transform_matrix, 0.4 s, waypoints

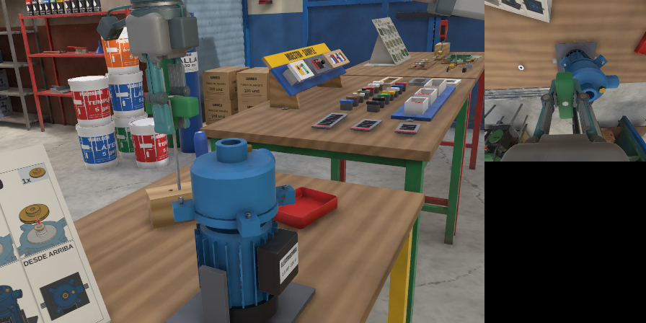R 876 223 321, -2 -1 -100, -1 -100 1, 20. Base. Camera 490 680 451, 50 -81 -31, -86 -51 -5
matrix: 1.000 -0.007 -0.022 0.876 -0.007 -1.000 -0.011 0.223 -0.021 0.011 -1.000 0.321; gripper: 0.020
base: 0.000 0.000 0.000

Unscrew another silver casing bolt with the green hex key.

matrix: 0.635 -0.772 -0.030 0.859 -0.772 -0.636 0.012 0.231 -0.028 0.015 -0.999 0.326; gripper: 0.011
